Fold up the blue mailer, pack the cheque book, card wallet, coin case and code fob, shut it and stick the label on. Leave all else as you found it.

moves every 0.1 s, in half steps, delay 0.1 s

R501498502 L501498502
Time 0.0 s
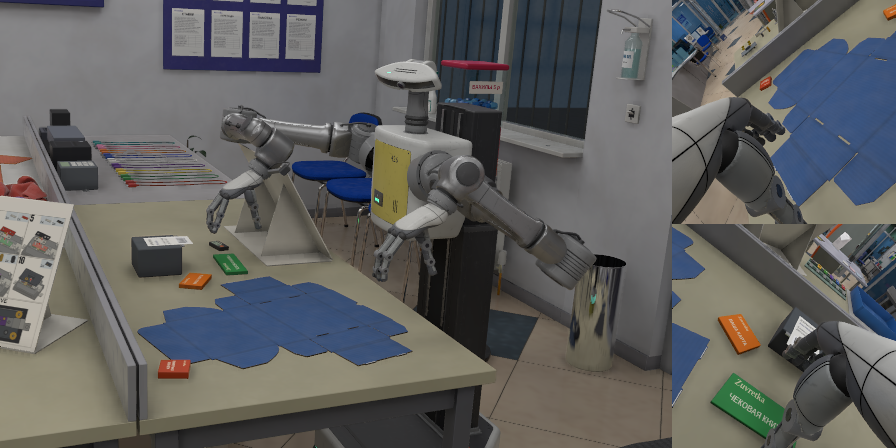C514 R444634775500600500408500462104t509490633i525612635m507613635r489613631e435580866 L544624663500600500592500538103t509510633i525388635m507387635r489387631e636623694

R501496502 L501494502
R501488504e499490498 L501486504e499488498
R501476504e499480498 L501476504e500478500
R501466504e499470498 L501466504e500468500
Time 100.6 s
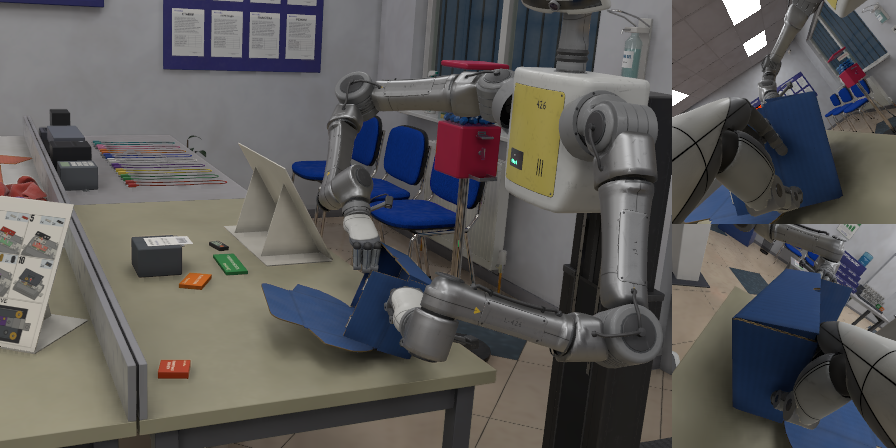C514 R527640695505599491516491402000t517543631i518560634m507550566r488546560e520548796 L541640626489572569512570429027t514479634i516419636m506453580r489457572e631624585

R505508503t504534482 L501496502497494497500
R501500502499500503500t504535481 L503494503492486494500
R498498501500500506500t504535481 L503492503489480491500
R496498499499500509500t504535481 L504488505488474489500
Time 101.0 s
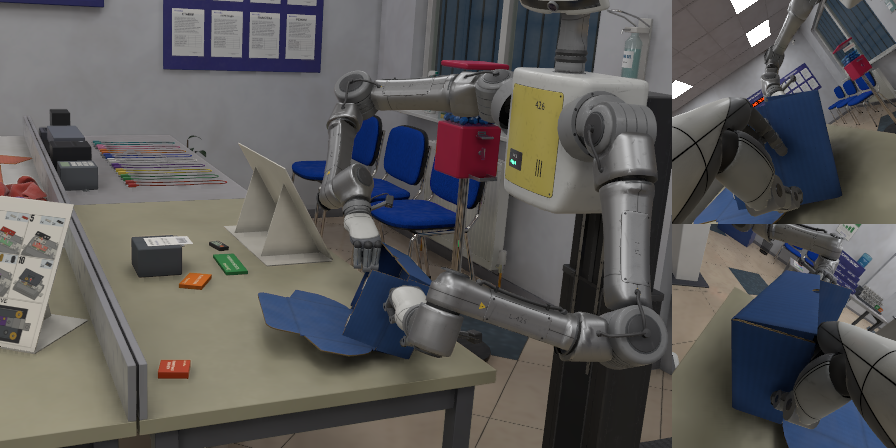C514 R527639695504599491515490402000t517542632i518560634m507549567r488546560e520547797 L541640626487575565519566427026t514479634i516420636m506453580r489457572e633624584

R493498498499500509500t504535481 L504488505487470487500i500498500
R494498500499500509500t504535481 L504490505485470486500i500498499
R494498500499500509500t504535481 L502490506485470486500
R496498499499500509500t504535481 L502490506486470488500
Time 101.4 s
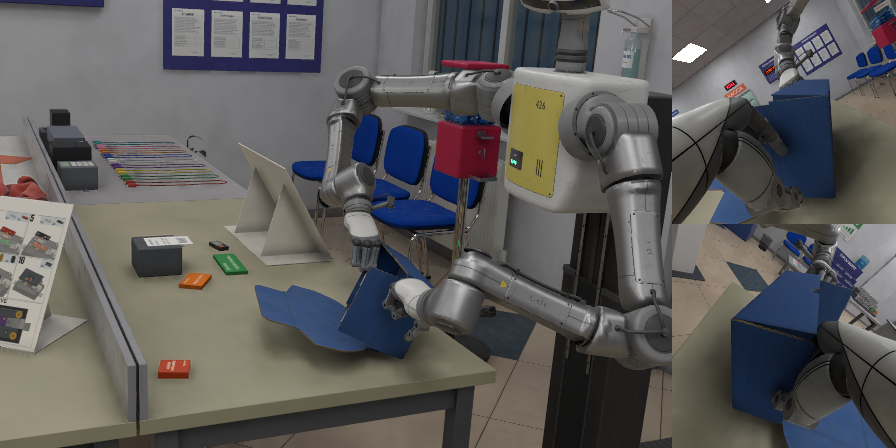C514 R526639695498599489516490402000t517542632i518560634m507549567r488546560e519545796 L541638626483583553541555428026t514479634i516420635m506453580r489457572e642624585

R496498501501500508500t504535481 L502490506486470488500
R496498499499500509500t504535481 L502488506487470485500
R496498499498498507500t504535481 L502490506487470485500
R496498499499498509500t504535481 L500490506486472488500i499498501
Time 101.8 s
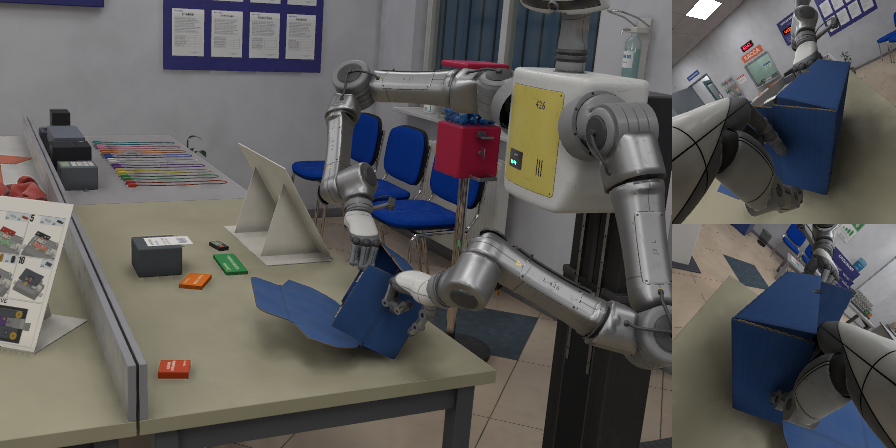C514 R524639695492599488516490402000t517542632i518560634m507549567r488546560e518541793 L541636626481590540563542434026t514479634i516420635m506453580r489457572e647625586

R491500497497500516500t504535481 L488490502494484496500
R482498495495500525500t504535481e457396386 L475494495508500506500e477506505
R472498497496500533500t504535481e465408383 L466498492514512512500i500499500
R464500499495500537500t504535481e482456430 L461498489517516513500
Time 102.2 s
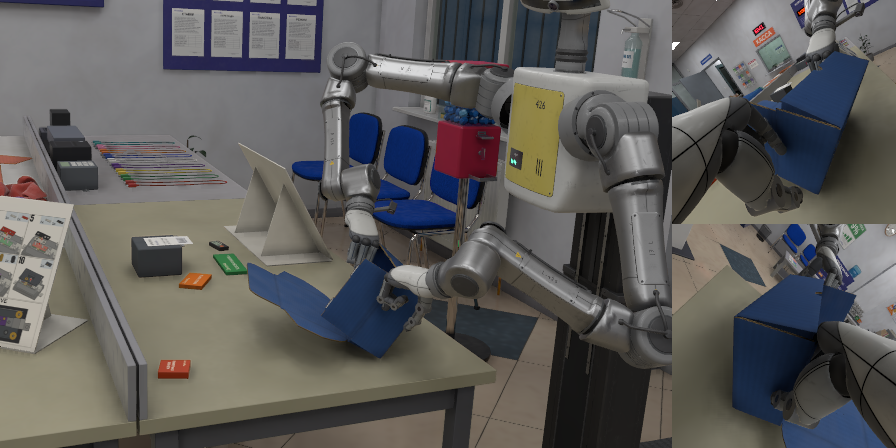C514 R520638694479597485518489402000t517542632i518560634m507549567r488546560e513529782 L537634626479590539568542439027t514479634i515419636m506453580r489457572e646626589

R467504502495500537500t504535481e491500467 L462496493515516514500
R470508505493500538500t504535481e494524489 L465494496514518512500
R474510504495500535500t504535481e497538505 L470496499512518511500
R480512502497500528500t504535481e500544515 L474498498509514510500
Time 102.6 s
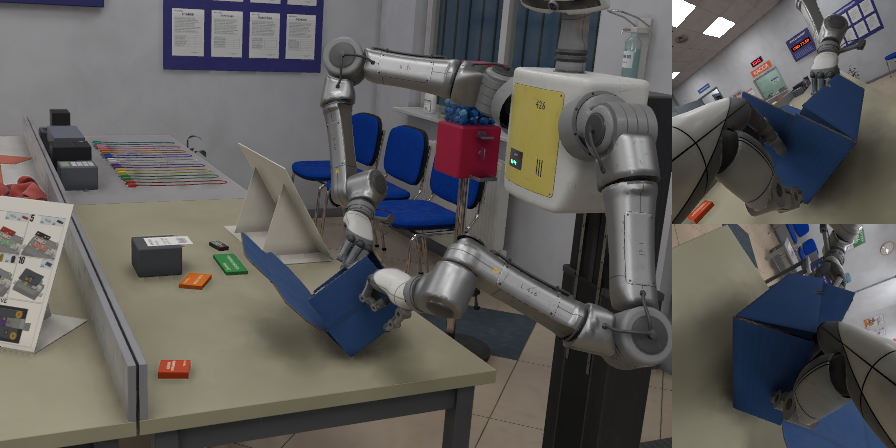C514 R513638694457588481520489403000t517542632i518560634m507549567r488546560e510525773 L529634625477583550557553437027t514479634i516419635m506453580r489457572e637625586

R487510500499500517500t504535481e500530515 L484500497506508506500i500499501
Rt504535481
Rt504535481 L501498502i501500500
R501504502t504535481 L501498502
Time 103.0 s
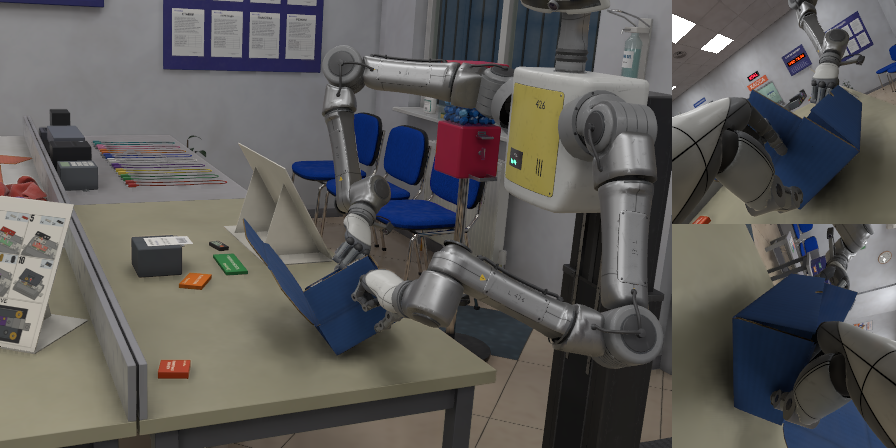C514 R509639694446582480522491403000t517542632i518560634m507549567r488546560e510530775 L526633624477580556549559436027t514479634i516419636m506453580r489457572e632625586

Rt504534482i508463478
R507508502501504497500t503528486i507468483 L506502500501506504500
R516512503503510495500t502524489i505473486e499520498 L513504502504514507500
R525518505506510487500t502521492i505476489e501522510 L520510504507522510500i499498500
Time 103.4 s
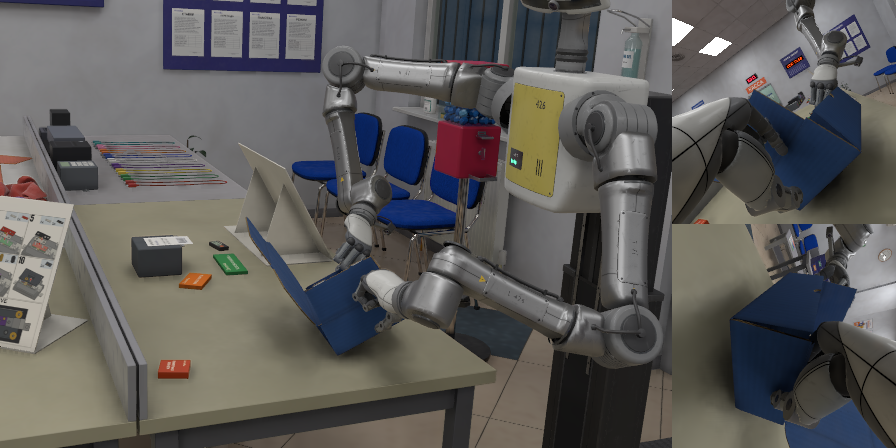C514 R510639694446582481521491403000t517542632i517560634m507549567r488546560e510530775 L526634624477579557548560436026t514479634i517420635m506453580r489457572e632625586

R529524505508506479500t501519493i504478490e505526522 L528514503508530512500
R525526507507502470500t501518493i504480491e512532536 L531518505506530513500
R520522504505498465500t501517493i503481492e517536551 L529518505506528513500i499498500
R516516503505496463500t501517494i502482492e518534549 L527516506503526510500e489498499
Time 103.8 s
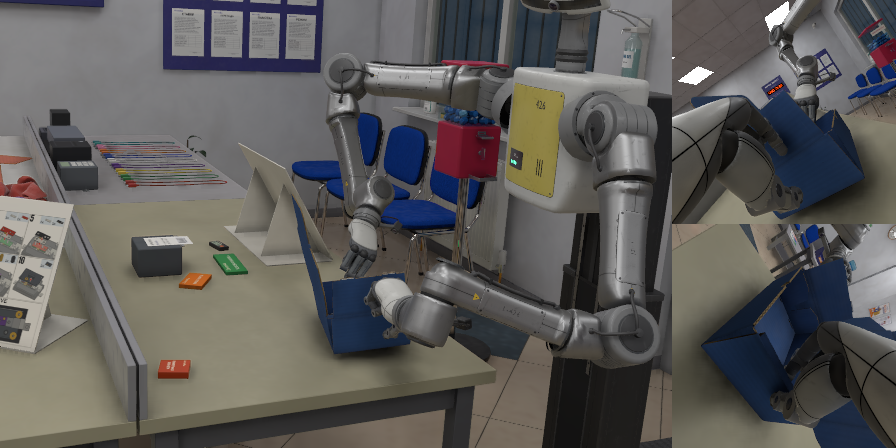C514 R516644695460591488515493401000t517541632i520560635m507549568r488546560e512535780 L532637625483574565527567431026t514479634i516420635m506453580r489457572e630624585

R513512502504494461500t501516494e518536543 L522514503501522508500e484494495
R507508502504496461500t501516494i503483493 L516510503500514506500i500498500
R501508504507496462500t501516494 L509506501501508502500
R501508502506496467500t501515494 L505504503
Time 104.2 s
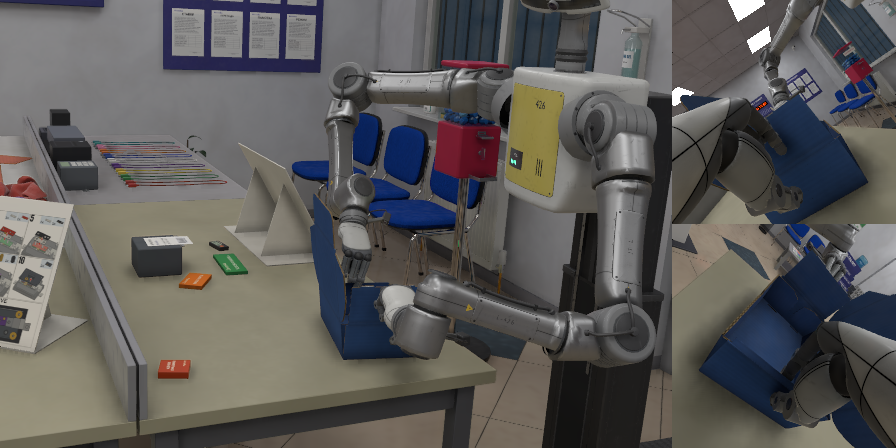C514 R518646695487599490516492402000t517541632i518560634m507549568r488546560e515542789 L536640626487572568514570429027t514479634i516419635m506453580r489457572e628624585

R501508502503498472500t502516494 L503502501500502500500
R501506502503500482500t502515495i503484494 L503502501498502501500
Rt502516494 Li500500501
R505506503499500498500t502515495
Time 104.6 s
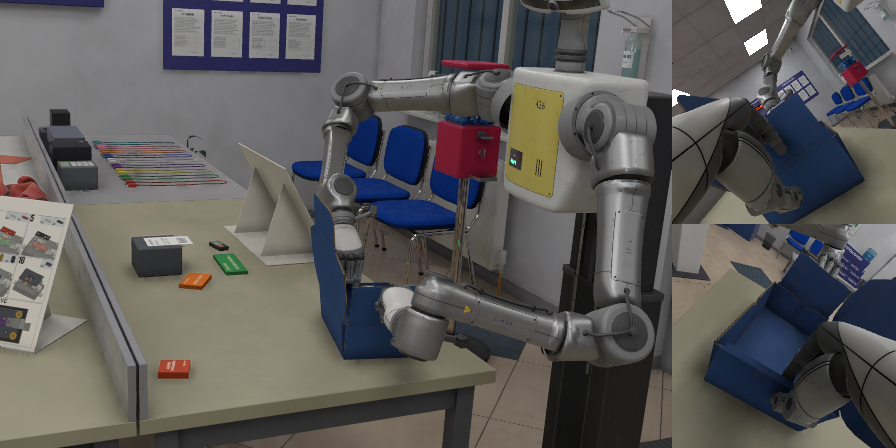C514 R518647695504600493516493402000t517541633i518561635m507549568r488546560e517548792 L537640626488572568512569429027t514479634i516418635m506453580r489457572e628624584

Rt501515494
Rt501515494
Rt502516494i503482493 L501498502
Rt503528487i505471485m500499501r500500501 L503496510496498499500i500500499
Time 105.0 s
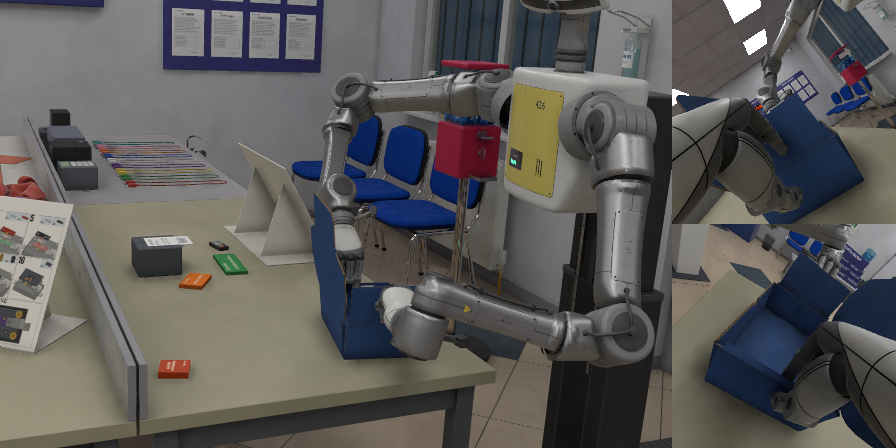C514 R518647695505600493516492402000t517541632i518561635m507549568r488546560e518549792 L537640626488572568512569429027t514479634i516419636m506453580r489457572e628624584

Rt505536480i507463477 L505494522491496497500
Rt505536480 L503492530484496497500
Rt505537479i507462477 L502492533476496497500
Rt505537479m500501499r500500499 L498492532471498495500
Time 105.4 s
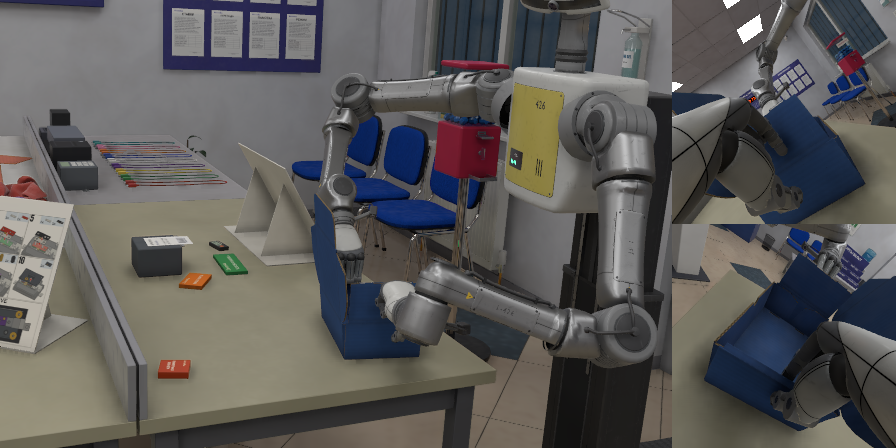C514 R518647695505600493516492402000t517542632i518560634m507548568r488546561e518549792 L537640630488577563515564425026t514479634i517420635m506453580r489457572e629624584

Rt505537479 L496494533468500493500
Rt505537479 L495498531469500495500i499496501
Rt505537479 L497500528469500495500i499494502
Rt505537479 L497502524468500493500i499492502
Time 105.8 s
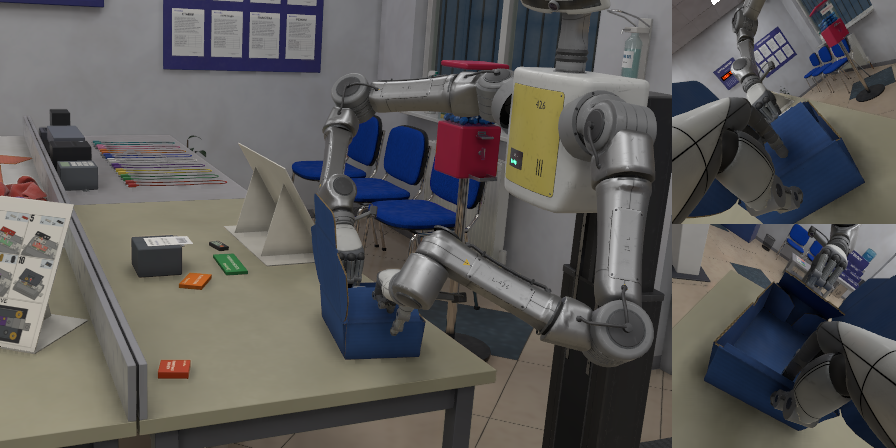C514 R519647695505600493516492402000t517542632i518560635m507549567r488546560e518549792 L536639635492591541518542411024t514479634i517425634m506453580r489457572e626622582

Rt505537479 L499504521468500493500i499491502
Rt505537479 L497504518473500494500i499492501
Rt505536479 L498504513478500497500
Rt505536480 L501502508487500498500
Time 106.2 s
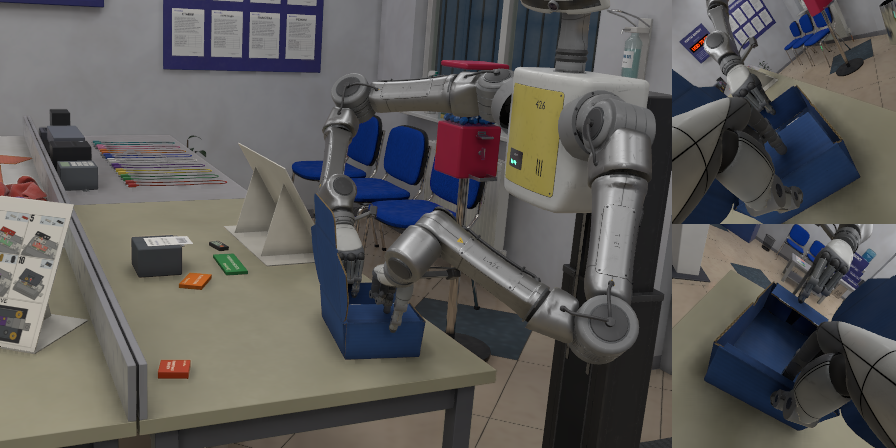C514 R519647696505600493516492402000t517542632i518560635m507549567r488546560e518549792 L536640638496598522519522404028t514479634i516417636m506453580r489457572e620620580

Rt505536480 Li499499500
Rt505536480
Rt505536479 L500500500498500501500i500501500
Rt505536479 Li500501499
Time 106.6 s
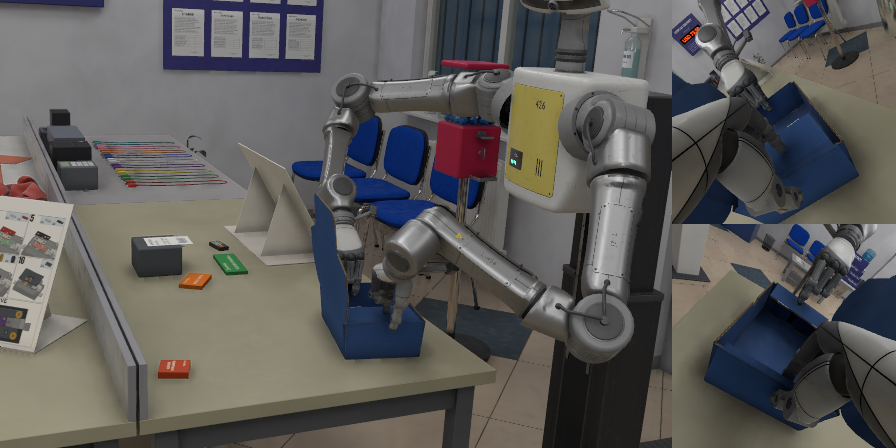C514 R519647696505600493516492402000t517542632i518560635m507549567r488546560e518549792 L536640639497598518519518404029t514479634i515416636m506453580r489457572e618619580

Rt505536479 Li500502499
Rt505536480 L502502499i500502499
Rt505536480 Li500503500
Rt506536480
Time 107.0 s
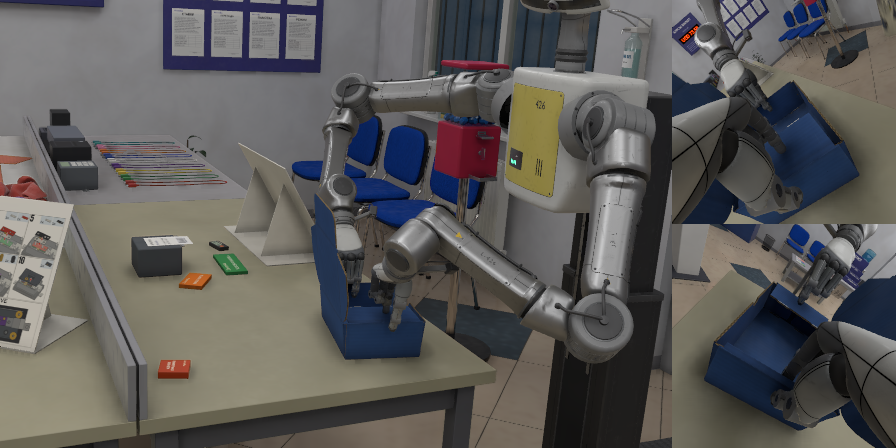C514 R519647696505600493516492402000t517542632i518560635m507549567r488546560e518549792 L536640639496598517519518403028t514479634i516416635m506453580r489457572e618619580

Rt506536480 Lt500499500i500501500
Rt506536480 L503504501495500497500t501496500i501504500
Rt506536480 L503510503486500496500t501492500i500507500
Rt506536479 L506512504482500495500t502490500i501511500
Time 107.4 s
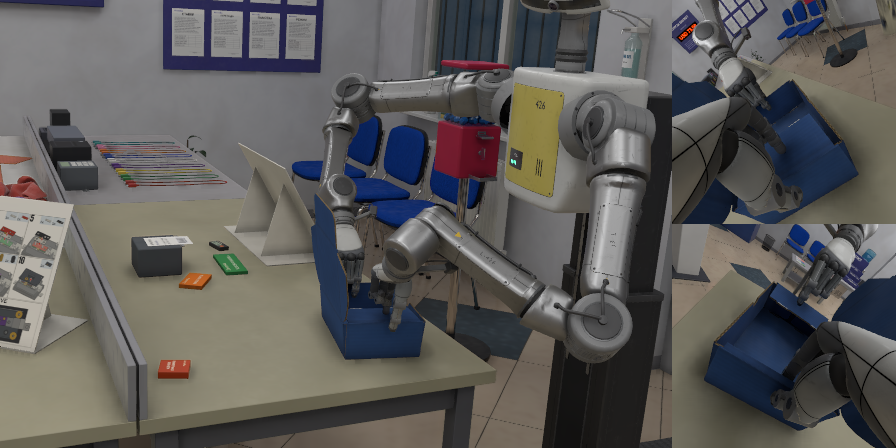C514 R519647696505600493516492402000t517542632i518560635m507549567r488546560e518549792 L536641639497599515520515403026t514477634i516417635m506453580r489457572e618619580

Rt506536479 L508514506482498497500t501496500i501513500
Rt506536480 L506512504487498498500t501496500i501507500
Rt506536480 L504512501i500507500
Rt506536480 L502512499t500496499i501507499r500500499
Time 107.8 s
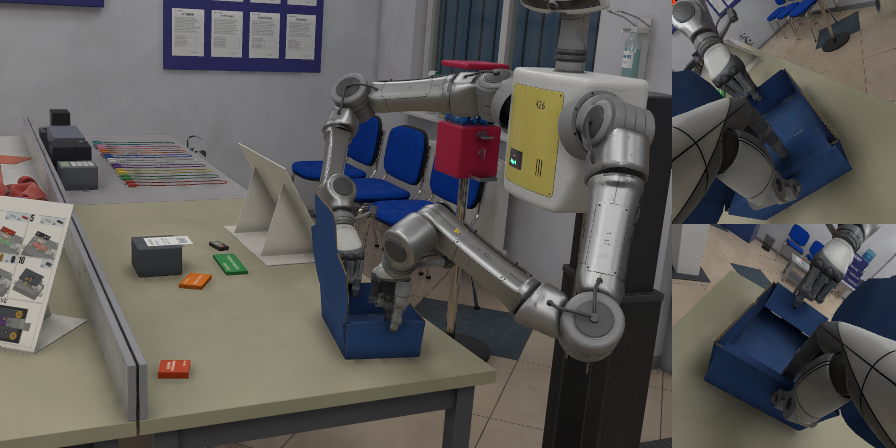C514 R519647696505600492516492402000t517543632i518560635m507549567r488546560e518549792 L536643640499600504521505402015t515470634i516424636m506453580r489457572e615619580

Rt506536480 L502512499t500494498i501510498m500500498r500500498
Rt506536479i508462477 L503512501498502501500m500500497r500500497
Rt506536480 L503512501496502499500t500496499m500500497r500500497
Rt506536479 L503512501t500496499i501506499m500500497r500500497
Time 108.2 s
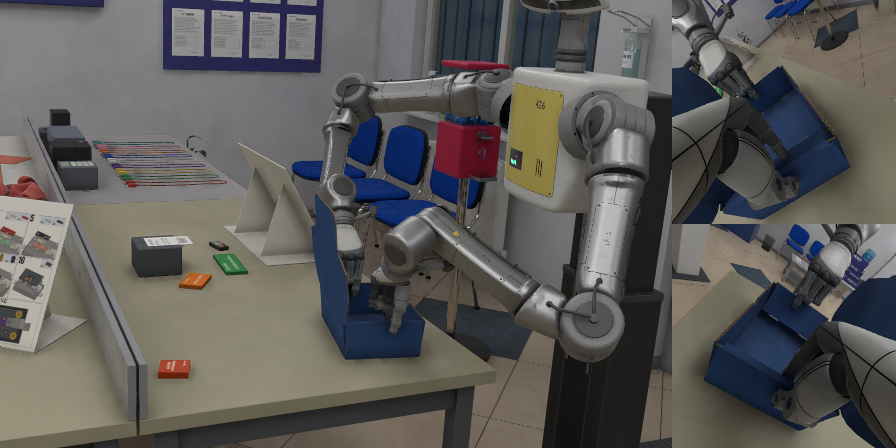C514 R519647696505600493516492402000t517542632i518560635m507549567r488546560e518549792 L536645640499600504520504402010t516468633i516429635m507453578r489457570e615619581

Rt506536480 L503512501496500499500t500496499r500499498
Rt505536480 L503512501t500495499i501503499
Rt505536480 L503512501497500499500t500496499
Rt505536480 L503512501497500499500t500494499i500502500
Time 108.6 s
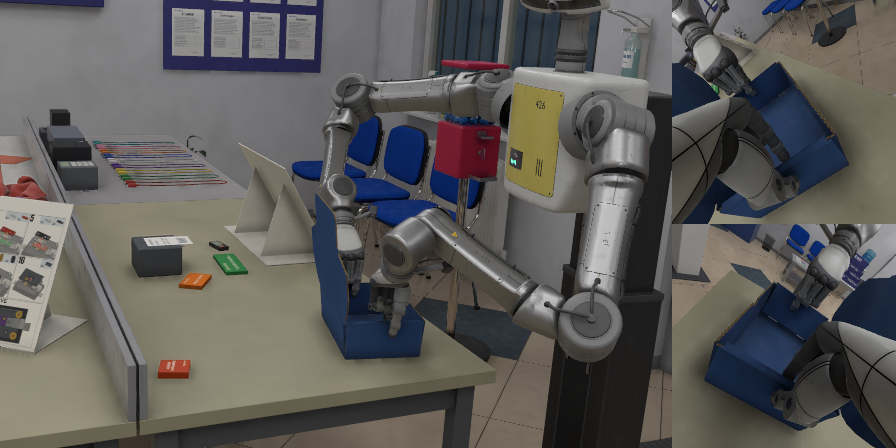C514 R519647696505600493516492402000t517542632i518560635m507549567r488546560e518549792 L536646640499600501520501402009t516467633i517431635m507453576r489456567e615619581

Rt505536480 Lt500493498i500504499m500500499r500500499
Rt505536480 Lt500491498i500506499
Rt505536480 Lt501490498i501507499m500499498r500500498
Rt505536480 Lt501489497i501508498
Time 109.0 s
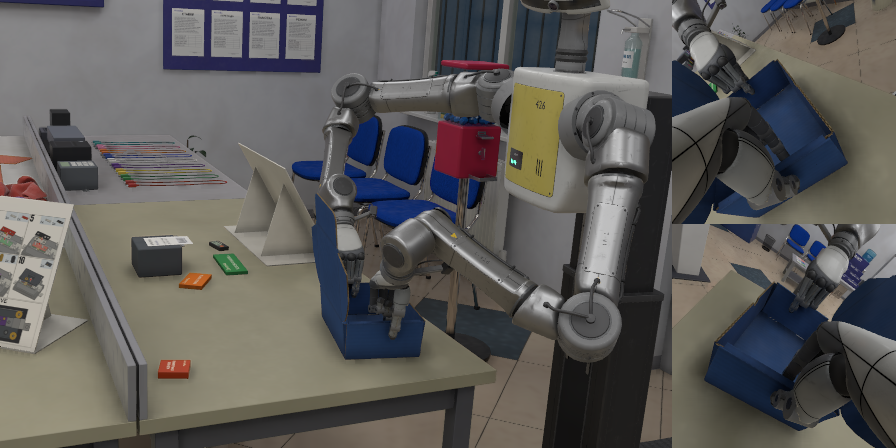C514 R519647696505600493516492402000t517542632i518560635m507549567r488546560e518549792 L536647640500600500520500402008t516467633i517432634m507453575r489456566e615620581

Rt505536480 Lt501487497i501509498m500499498r500499498
Rt505536480 Lt501487496i501510497m500500498r500499498
Rt505536480 Lt501486496i502511497m500500497r500499498
Rt505537480 L503502501t501486496i501510497m500500497r500499498
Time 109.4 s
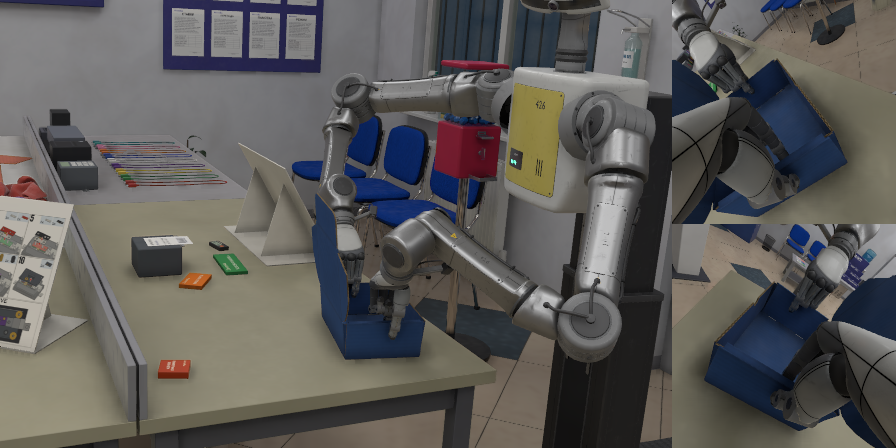C514 R519647696505600493516492402000t517542632i518560635m507549567r488546560e518549792 L536647640500600500520500402006t516465633i517434634m507452572r489455564e615620581

Rt505537480 L503498501t501484495i502512496m500500499r500500499
Rt505537479 L503492503t502482495i502513496m500500501r500500501
Rt505537479 L503492503t502481494i503514495m500500502e496502506
Rt506537479i508463478 Lt502480493i503515495r500501501e496504508
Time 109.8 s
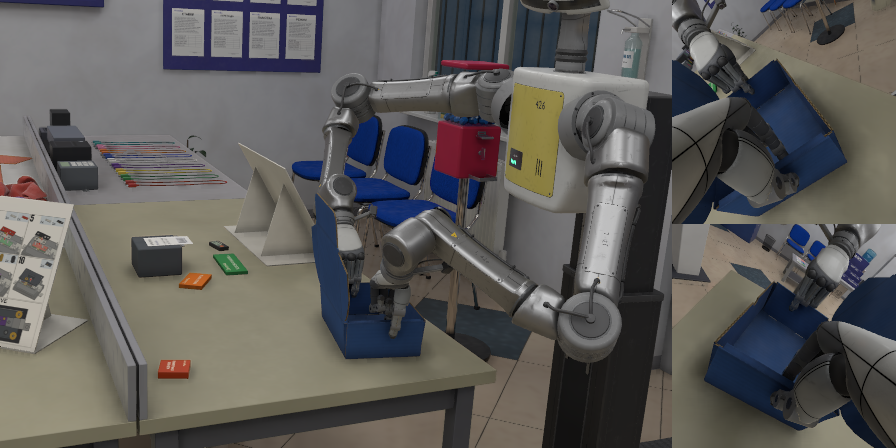C514 R519647696505600493516492402000t517542632i518560634m507549567r488546560e518549792 L536647640500600500520500402004t516464633i517435634m507452570r489454563e615619581

Rt506537479 Lt502480493i502516495
Rt506537479 Lt502479492i502516494
Rt506537479 Lt502477492i502517494
Rt506537479 Lt503476491i503517493
